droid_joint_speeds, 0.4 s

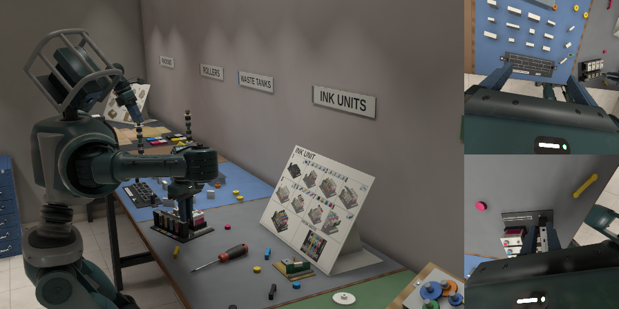R joints 96 42 -103 128 -92 80 146, 333 -127 81, -1 1 -100, -87 -49 0, 19. L joints -1 85 47 121 109 -111 35, 316 387 319, 33 -16 -93, -2 -99 16, 110. Torso joints 368. Base. Camera -112 -1585 703, 38 89 -27, 92 -40 -4

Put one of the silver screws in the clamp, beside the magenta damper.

[-0.12, 0.07, -0.11, -0.07, -0.18, -0.10, -0.33, 0.82, 0.00, -0.01, 0.00, 0.00, 0.00, 0.00, 0.00, 0.00, 0.001, 0.000, 0.000, 0.000]
